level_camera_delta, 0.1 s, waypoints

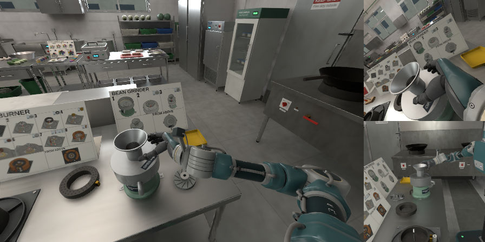R -130 376 374, -93 37 5, 6 1 100, 89, tips 15 -5 124, 21 98 126, 4 99 125, -12 99 121, -28 99 105. Base. Camera 592, 0 57 82, 100 0 0

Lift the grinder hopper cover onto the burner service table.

R497500501500500500495t500504500i500498500m500496500r500495500l500497501 B500500500
